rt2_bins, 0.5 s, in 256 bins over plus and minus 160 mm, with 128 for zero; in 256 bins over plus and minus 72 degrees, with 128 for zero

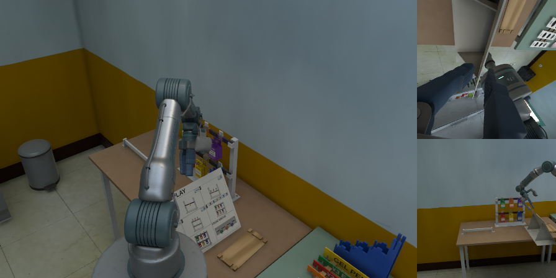R 480 181 309, -55 -30 -78, -27 -82 50, 26. Base. Camera -479 -482 1240, 72 43 -55, 51 -86 1

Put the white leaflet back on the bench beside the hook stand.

0 126 114 99 128 128 128 182 128 128 128
